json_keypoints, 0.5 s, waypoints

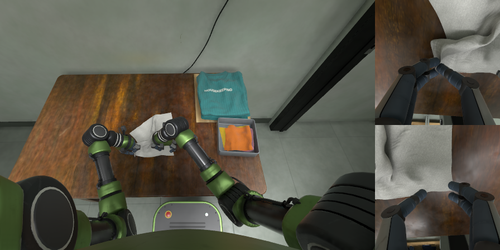R 426 112 47, 0 -1 -100, 3 -100 1, 40, tips 0 -29 145, 12 28 147, -12 28 147. L 416 277 45, 7 -4 -100, 11 -99 5, 0, tips 0 7 145, 12 -5 147, -12 -4 147. Base. Head 0 60. Camera 99 1 859, 50 0 -87, 0 -100 0
{"right": {"points": [425.6, 112.9, 166.6, 425.2, 141.7, 46.3, 426.8, 82.0, 46.8], "thumb": [0.0, -29.0, 145.5], "index": [11.5, 27.9, 146.8], "middle": [-11.5, 27.7, 146.8]}, "left": {"points": [407.4, 281.4, 164.8, 416.9, 266.8, 45.7, 414.7, 286.6, 44.7], "thumb": [0.0, 6.9, 145.2], "index": [11.5, -4.7, 146.7], "middle": [-11.5, -3.7, 146.9]}, "base": [0.0, 0.0, 0.000], "head": [-0.001, 1.049]}

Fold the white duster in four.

{"right": {"points": [426.2, 115.8, 158.9, 425.2, 144.3, 38.6, 427.4, 84.5, 39.3], "thumb": [0.0, -29.5, 145.3], "index": [11.5, 28.4, 146.4], "middle": [-11.5, 27.5, 146.7]}, "left": {"points": [408.8, 282.4, 160.3, 417.3, 268.1, 41.0, 415.3, 288.0, 40.2], "thumb": [0.0, -5.0, 139.7], "index": [11.5, 4.0, 142.8], "middle": [-11.5, 6.4, 142.3]}, "base": [0.1, 0.2, 0.000], "head": [0.002, 1.049]}
